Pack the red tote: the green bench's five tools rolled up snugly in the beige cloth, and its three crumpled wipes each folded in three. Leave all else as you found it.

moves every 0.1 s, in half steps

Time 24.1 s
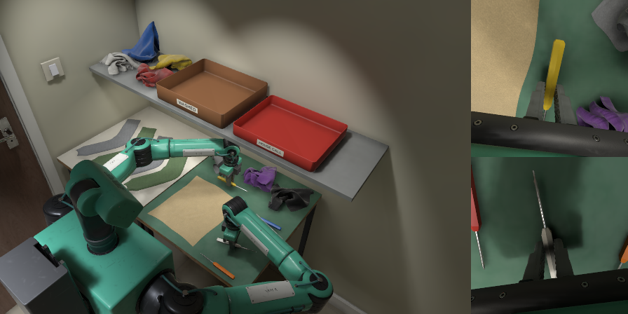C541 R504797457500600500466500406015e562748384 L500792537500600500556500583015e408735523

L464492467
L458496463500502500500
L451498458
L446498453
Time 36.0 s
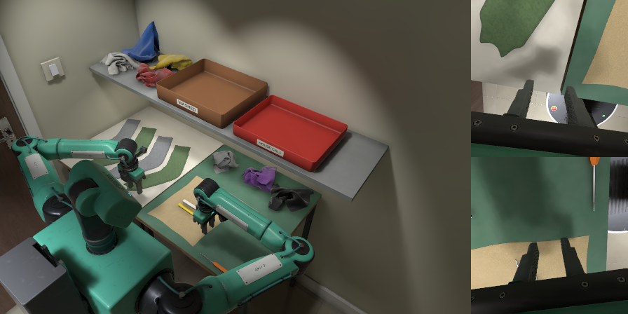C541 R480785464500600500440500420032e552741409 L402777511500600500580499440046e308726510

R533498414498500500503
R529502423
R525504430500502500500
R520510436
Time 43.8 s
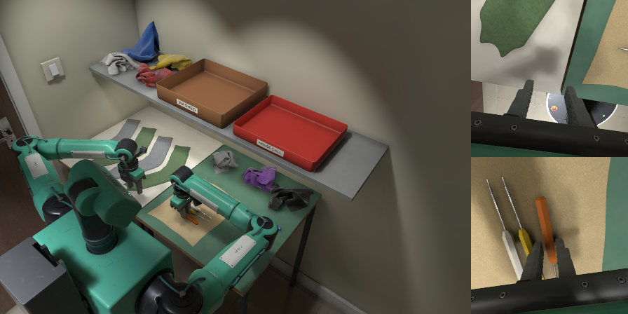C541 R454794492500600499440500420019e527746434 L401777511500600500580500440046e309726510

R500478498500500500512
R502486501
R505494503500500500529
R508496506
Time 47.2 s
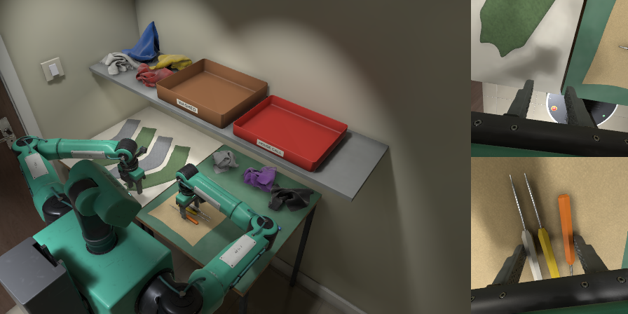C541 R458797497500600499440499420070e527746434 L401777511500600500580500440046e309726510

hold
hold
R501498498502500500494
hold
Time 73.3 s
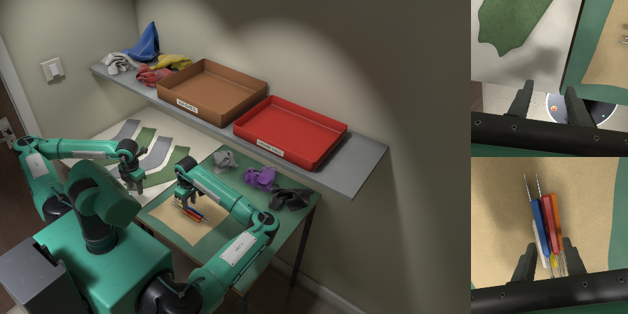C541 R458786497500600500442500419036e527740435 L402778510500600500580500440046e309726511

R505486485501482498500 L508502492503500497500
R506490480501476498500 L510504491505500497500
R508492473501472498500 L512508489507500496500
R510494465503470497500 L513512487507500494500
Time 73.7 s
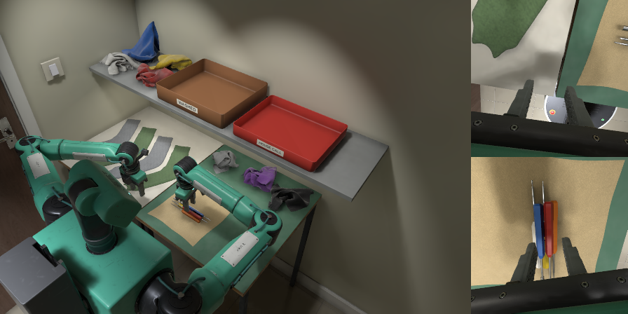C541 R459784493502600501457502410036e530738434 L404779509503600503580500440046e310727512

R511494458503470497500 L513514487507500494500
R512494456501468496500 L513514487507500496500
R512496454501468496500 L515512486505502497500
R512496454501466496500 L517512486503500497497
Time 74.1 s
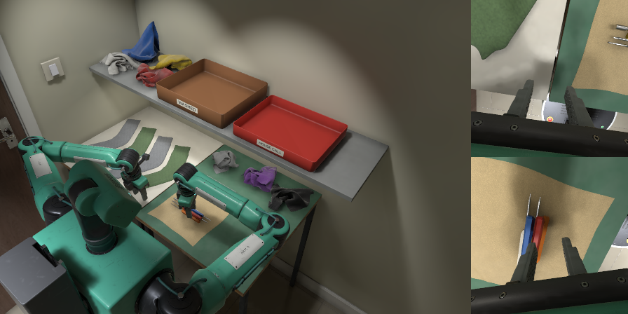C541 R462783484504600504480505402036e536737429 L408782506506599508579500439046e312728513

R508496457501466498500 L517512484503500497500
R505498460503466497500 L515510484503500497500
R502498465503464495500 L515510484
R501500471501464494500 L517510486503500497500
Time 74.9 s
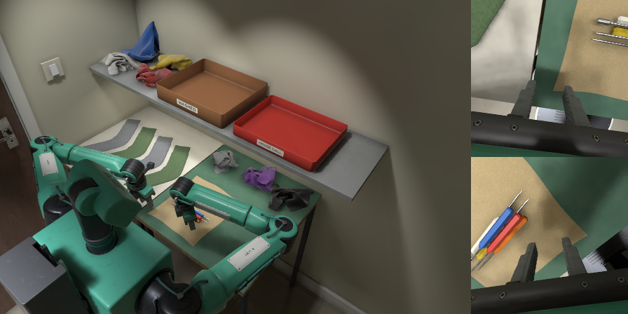C541 R463784471509599509533506406036e541734424 L415788500510599512580500439040e320731518

R499512480501468494500 L517508484502500500500
R497512480501468494500 L517508486502500500500
R498512482501470494500 L517508486503500497500
R496512484501470494500 L515506486503500497497
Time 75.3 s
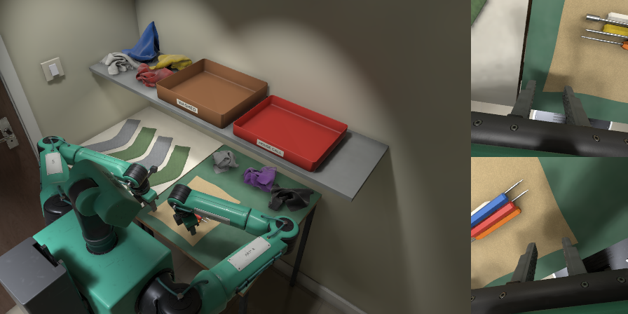C541 R462787467511599512555504417036e542734423 L418790498511598514580500439040e325733520

R497512486501472494500 L515504486
R499514486499474494500 L516504488502500500500
R499514488499476496500 L514504489501500498500
R498514490501478496500 L512504489501500498500
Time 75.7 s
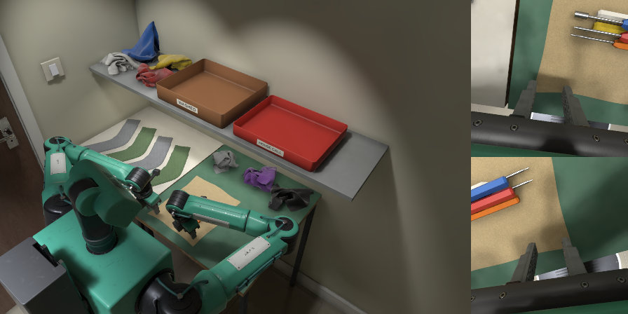C541 R462790464512598514571501430036e542733423 L422792495512598515580500439037e329735522

R496512491501478496500 L512504489
R498510492501482496500 L512502489502500500500
R501506494500490498500
R499500496500496500500
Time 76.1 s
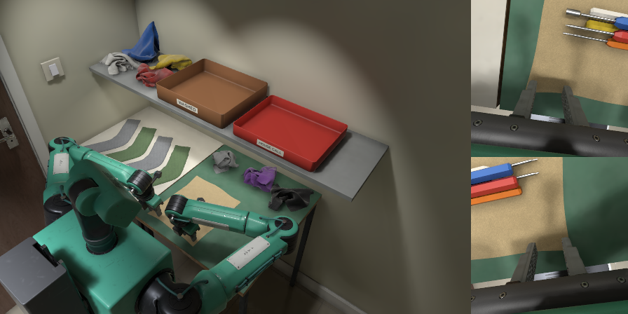C541 R462793463513598516579499439036e542734423 L424792494513598516580500439037e333736523

hold
R500498498
L501500498
R500504498 L501504498
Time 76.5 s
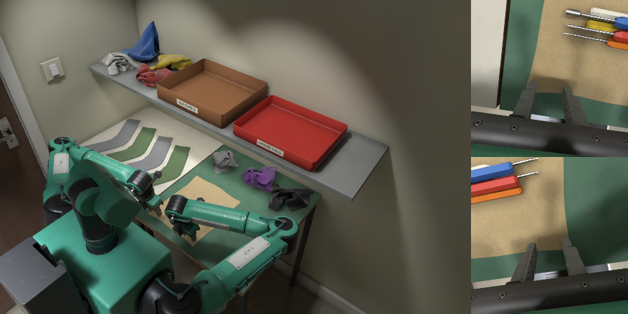C541 R461793463513598517580500440036e542734423 L424793494513598516580500439037e333736523

R500510498 L500510498
R498514499 L500514500
R498516499 L500514500
R498514499 L500512500
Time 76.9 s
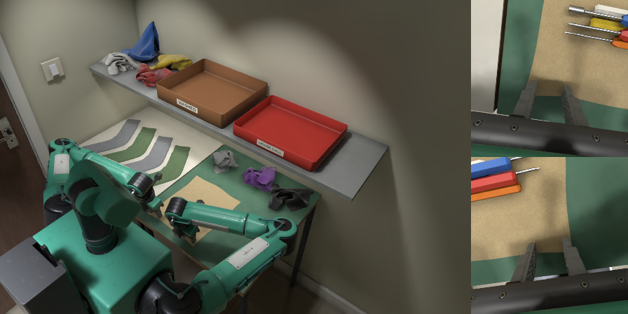C541 R461796463513598517580500440036e542735424 L424796494513598516580500439037e332738523

R498510499 L500510500
R500506498 L500506498
L500504498500500500497
hold
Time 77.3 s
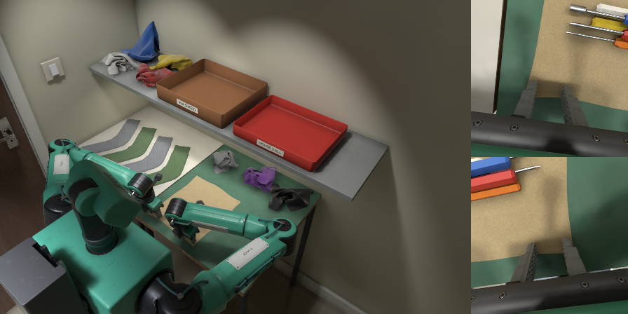C541 R461797463513598517580500440036e541736424 L424797494513598517579500439035e332738523

hold
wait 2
R498502499500500500494 L501502498500500500495
R498502500500500500490 L503502495500500500490
R498502500 L505502495
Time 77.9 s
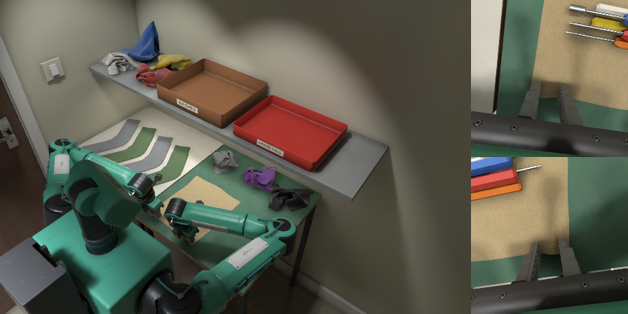C541 R460797464513598517580500440027e541736424 L424797494513598517579500439026e332738523

R498502500500500500493 L505502495500500500494
R496502501 L505502495
R498502500500500500494 L505502495500500500495
R496502501 L505502495
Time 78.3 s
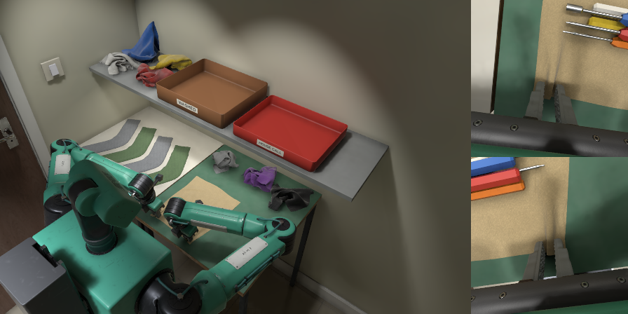C541 R460797464513598517580500440015e540736425 L425797494512598517579500439015e334739523

R496502501500500500495 L505502495500500498495
R496502501 L507502494
R496502501500500500497 L505502495500500500497
R496502501 L504502493
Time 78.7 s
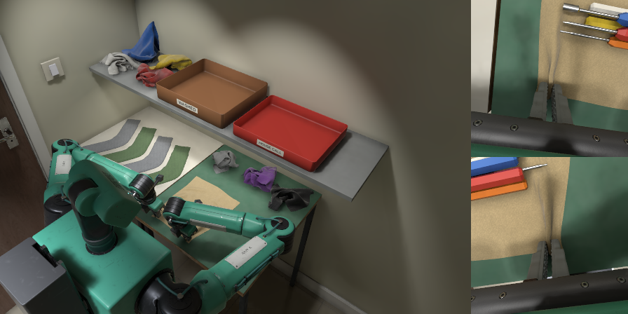C541 R459797465513598517580500440007e540736425 L425797493513598517579500439008e335739524

R496502501 L506502492
R497502503
R497502503 L505502495
R496502501
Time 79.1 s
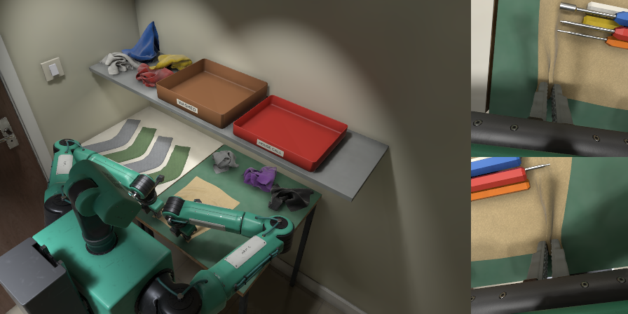C541 R458797465513598517580499440007e539736426 L426797493512598517579500439008e336739524

hold
hold
hold
hold
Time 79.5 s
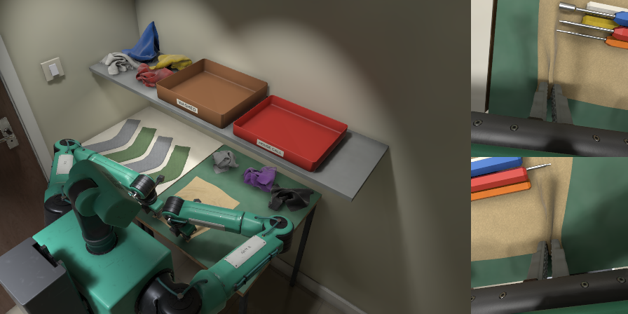C541 R458797465513598517580499440007e539736426 L426797493512598517579500439008e336739524

R502494501497500503500 L504492499496500501500
R505484505493500506500 L507484503491500504500
R508478508492500508500 L507478504490500509500
R508478508490500509500 L507476504490500509500
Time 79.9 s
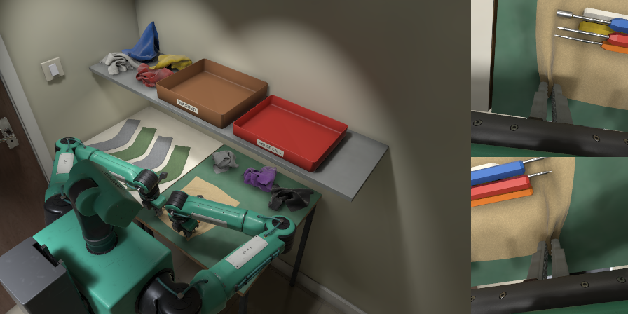C541 R459794467509599511580500440007e540735425 L427793494508599511579500439008e338738525

R508476508490500509500 L508476506490500509500
R511476510490500509500 L508476508488500509500
R511478512488500511500 L508476508486500511500e516484508
R511478512484500512500 L511476512484500512500e520486508
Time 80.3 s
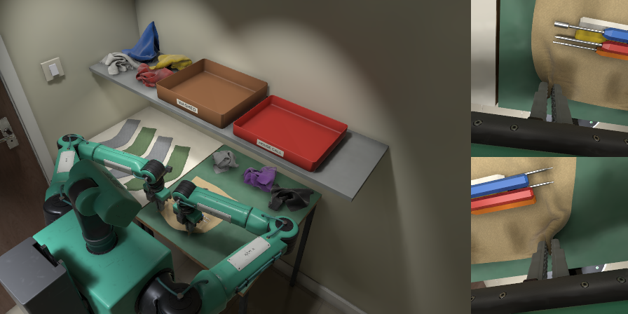C541 R461789470501600502580500440007e542734423 L429788496501600501579500439008e341735526

R513478511482500512500 L513478513482500512500e527488508
R513480513483500514500 L511480514482500512500
R514482515483500514500 L511482514483500514500
R512482516483500514500 L514484515483500514500
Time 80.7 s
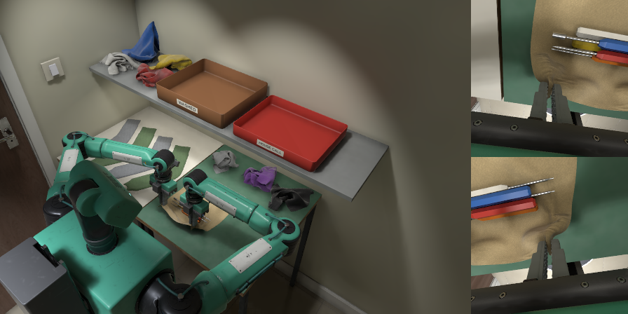C541 R464785474491599488580500440007e543735423 L432785500490599487580500439008e346733528

R514488515483500514500 L516488515483500514500
R514490515483500514500 L514492517483500514500
R514492515481500515500 L514494517483500514500
R514494517481500515500 L514494517483500514500
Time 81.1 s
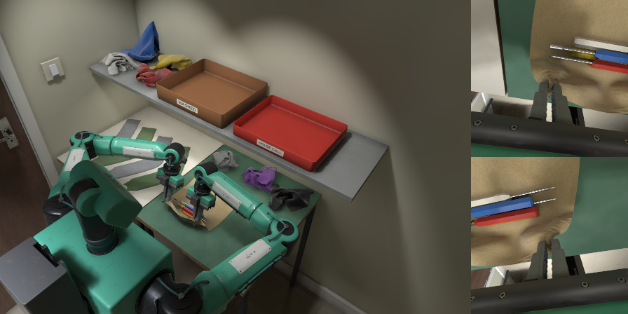C541 R467783478480594474580500440007e542737423 L435783504480594473580500439008e353733529

R517494519483500514500 L514494517483500514500
R516494517482500512500 L516494515483500514500e538492505
R514496515482500512500 L514494515482500512500e538478505
R514496515483500514500e487500513 L514494515482500512500e536474504
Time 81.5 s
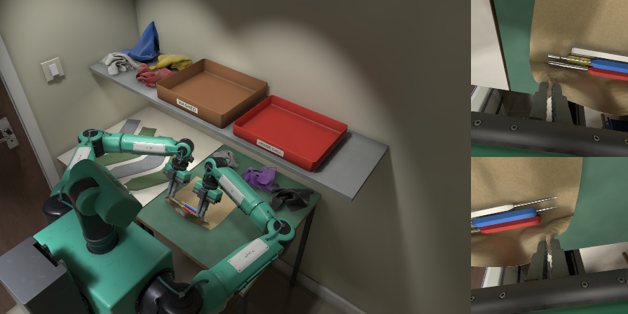C541 R471782482471587461580500440007e539739425 L438782508470587461580500439008e361731531

R513498513485500514500e487488515 L513498513484500512500e541474507
R513500513486500511500e485492516 L513500513486500511500e540478505
R511502512486500511500e483500516 L511502512486500511500e539488501
R511504512486500511500e481502517 L511504512486500511500e538496503
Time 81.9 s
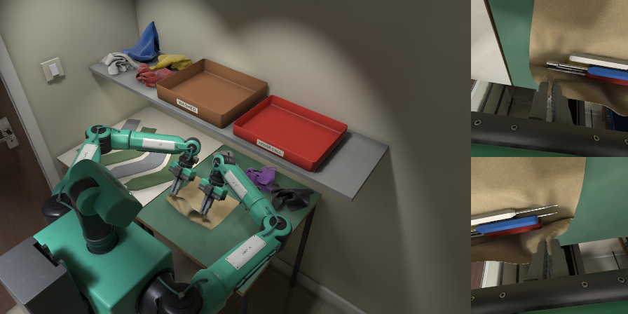C541 R473783485463579451580500440007e536737428 L441783512463579451580500440008e368726531

R511504512486500510500e481500517 L511504510486500510500e538498497
R511506510488500509500e481498517 L511504510488500509500e537498500
R508506508490500509500e481498517 L508506508490500509500e536498498
R508504506492500508500e483500514 L506504507492500508500e531500501
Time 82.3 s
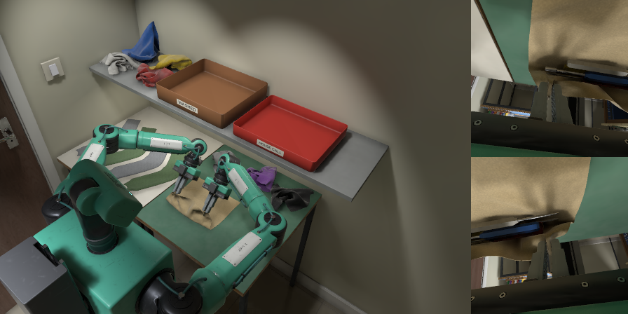C541 R475784488457571444580500439007e533737431 L443784514458571444580500440008e375726531

Re488500511 L505502503e521500501
R500500500498500500500 L502500500
L499498496500500500500
hold
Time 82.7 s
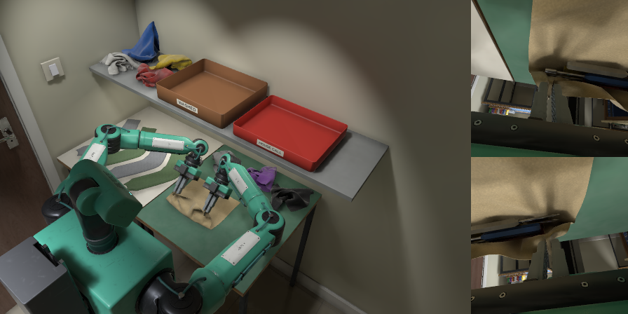C541 R475785489457570443580500440007e532737433 L443785515457570443580500440008e377725531

R501498496 L501498498
hold
hold
hold
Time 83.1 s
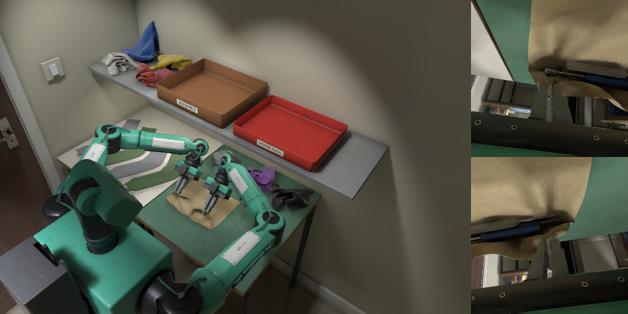C541 R476785489457570443580500439007e532737432 L444785515457570443580500440008e377725531

R507502503497500503500 L501500504497500503500
R512504505492500508500e483500514 L505504511491500506500e530500497
R514508509488500509500e475500518 L508508515488500509500e540498497
R515508511488500509500e470504521 L508508515488500511500e544504494
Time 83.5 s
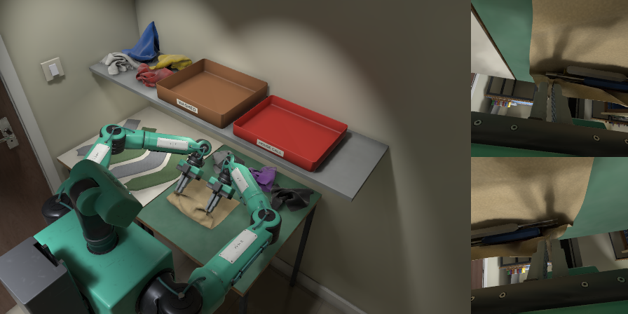C541 R478786491453563438580500439007e529737434 L445786518453563438580500440008e382725531

R512512509488500509500e466512522 L505512513486502511500e548506493
R512514505486498511500e462516521 L507514511486502511500e551504488
R507518504486498511500e454496531 L508514506488500511500e555494487
R505518505488500509500e449472537 L507516504490500509500e558486486
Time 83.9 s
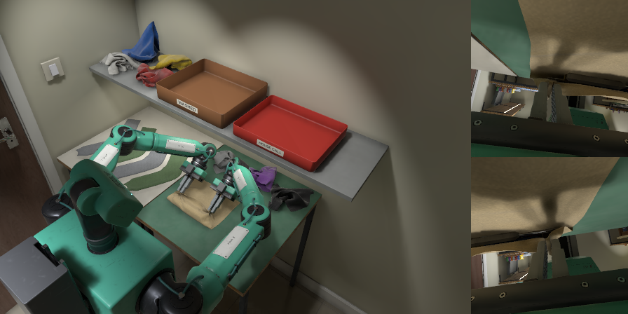C541 R480790493449552432580500440007e522738439 L446790520448552432580500439008e391725529

R502514501489500507500e442460540 L505514505491500506500e556486485
R502510501493500506500e435460540 L503512503493500506500e552490486
R505504505e449478526 L502506501e537494491
Re474496510
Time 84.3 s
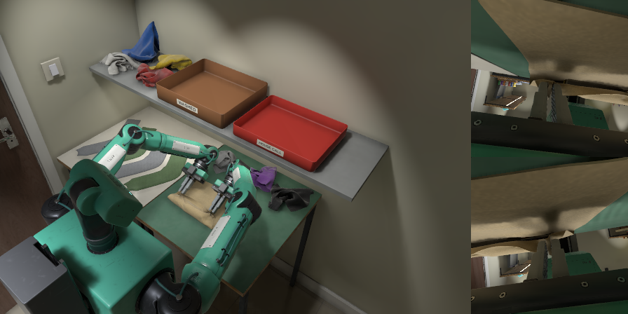C541 R481792494447547430580500440007e511729446 L447792522447547430580500439008e400721526

L501498496500500500500
hold
L500498498
hold
R499498494
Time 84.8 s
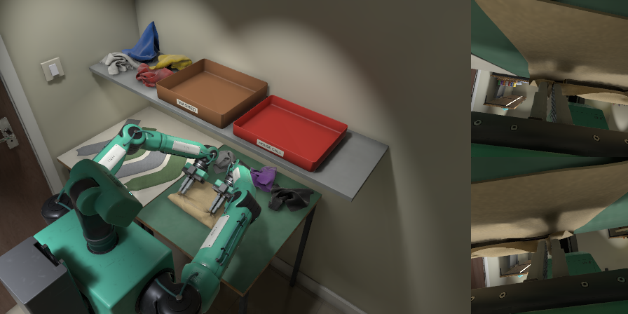C541 R481792494447547430580500440007e511729446 L447792521447547430580500439008e401721526

hold
hold
R499498496500500500505 L500498498500500500505
hold
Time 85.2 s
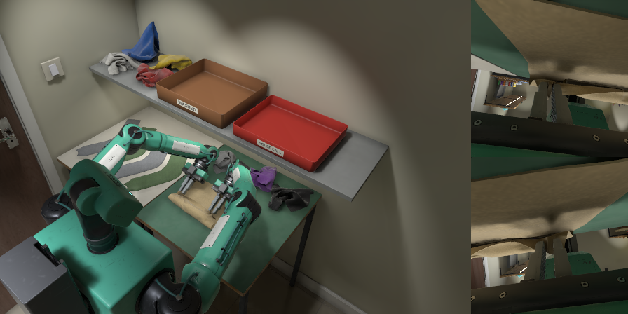C541 R481792494447547429580500440012e511728446 L447792521447547430580500439013e400721526

R499498496500500502509 L499498496500500500514
hold
R501498496502500500509 L501498498500500500508
hold
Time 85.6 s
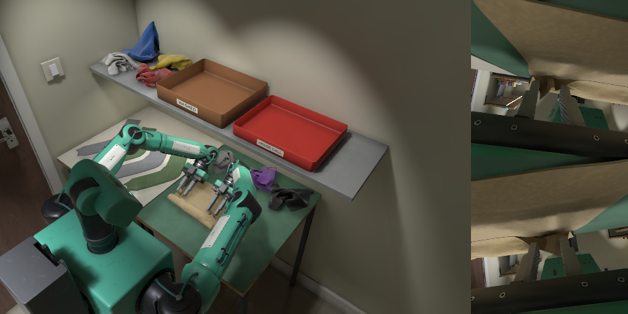C541 R481792494447547430580500440030e511728446 L447792521447547430580500439030e401722526

hold
hold
R510488508503502497500e478496511 L504492507502500500500e519494492
R520476516506502492500e459470520 L510486516504500499500e526486490
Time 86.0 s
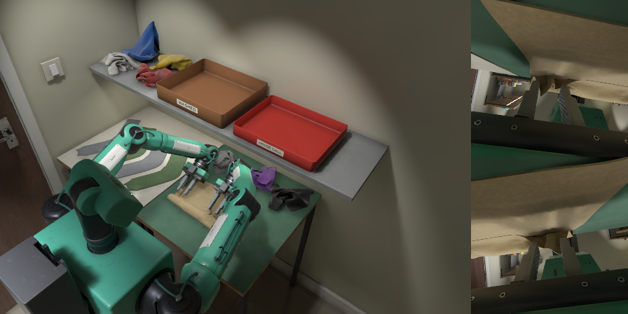C541 R483791496447549431579500439030e510727447 L448791523447548430580500439030e402721526

R513472513509502488500 L511482514505500497500e519486492
R503476503511506485503 L506484509507500494500
R499478496508508484500e525456484 L503486503507500494500
R499476494510508481504e527456485 L500484500509500494500
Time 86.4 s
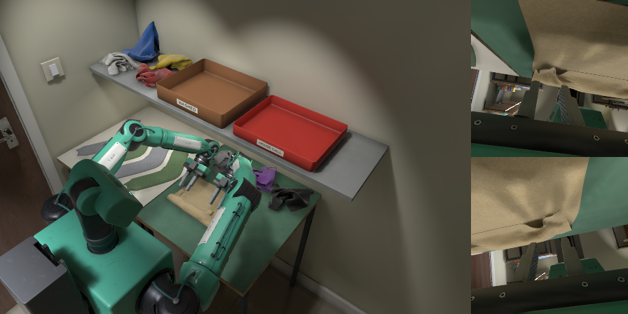C541 R484786497451560437576495436035e510715446 L449788525449553432580500439030e402716526

R494480493512508481500e530458481 L496486499511500493500
R492478494511510479500e528458479 L494486499510500491500
R492478494511510479500e524462480 L492486500510500491500
R492482492513510478505e521462483 L488484503511500493500
